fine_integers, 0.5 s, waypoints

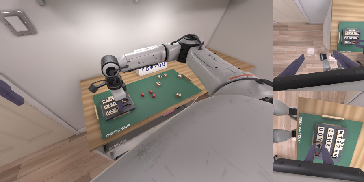R 419 -134 57, 0 0 -100, 99 -15 0, 25. L 440 199 297, 0 0 -100, 0 -100 0, 128. Base. Camera 135 -46 494, 55 -39 -74, -58 -82 0
41858,-13393,5706,23794,20470,-40,2517,44008,19942,29720,31413,1,0,12800,0,0,0

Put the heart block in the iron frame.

41962,-12980,4135,23791,20466,10,4017,44014,19944,29722,31413,1,-1,12800,1,0,-2
